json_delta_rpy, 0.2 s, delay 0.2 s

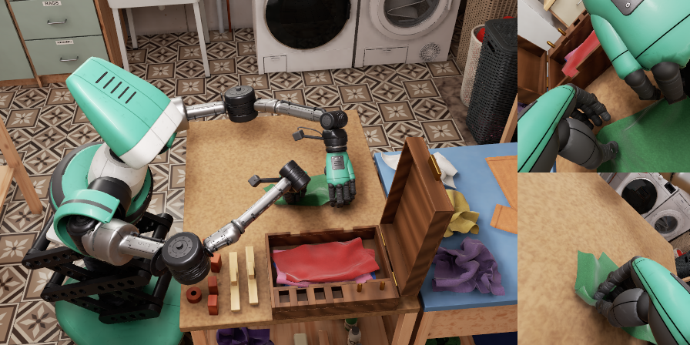R 588 43 29, 2 1 -100, -22 98 0, 0, tips 14 46 123, 22 56 125, 3 47 124, -12 47 122, -28 49 110. L 715 72 28, 6 0 -100, -22 98 -1, 31, tips 15 -24 124, 21 -70 126, 4 -70 125, -12 -69 122, -28 -72 109. Base. Camera 746 -1007 1171, -16 70 -70, 98 18 -4

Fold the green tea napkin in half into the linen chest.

{"left": {"position": {"x": -0.5, "y": 1.1, "z": 5.0}}}
